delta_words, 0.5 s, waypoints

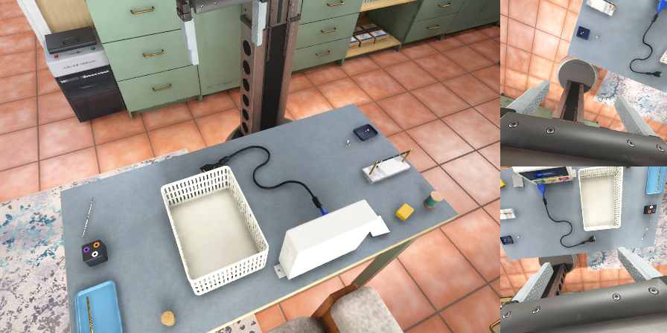R -32 282 469, 0 100 -1, -86 0 -51, 110. L 312 266 798, 0 100 0, -85 0 -52, 110. Camera 730, 2 80 61, 100 -3 0

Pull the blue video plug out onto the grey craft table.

R left 78 down 63 near 22 tipnear 12 cw 3 tipright 4 L left 1
